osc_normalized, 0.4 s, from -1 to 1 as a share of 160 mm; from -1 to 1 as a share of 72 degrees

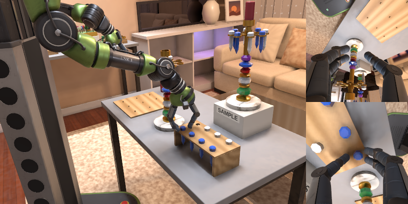R 455 -55 87, 1 0 -100, -99 -14 -1, 31, tips 0 -25 145, 12 24 146, -12 23 146. L 219 238 269, 31 -14 -94, 42 91 0, 31, tips 0 25 145, 12 -24 147, -12 -24 147. Base. Camera 379 -888 538, -3 92 -39, 100 1 -7

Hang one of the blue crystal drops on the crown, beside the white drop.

[-0.003, 0.000, -0.001, 0.000, 0.000, 0.000, 0.71, 0.000, 0.032, 0.000, 0.000, -0.031, 0.000, 0.000, -0.037, 0.000, 0.000, 0.000, 0.000, 0.000, 0.000, 0.000, 0.51, 0.000, 0.000, 0.000, 0.000, 0.000, 0.000, 0.000, 0.000, 0.000, 0.000, 0.000, 0.000]
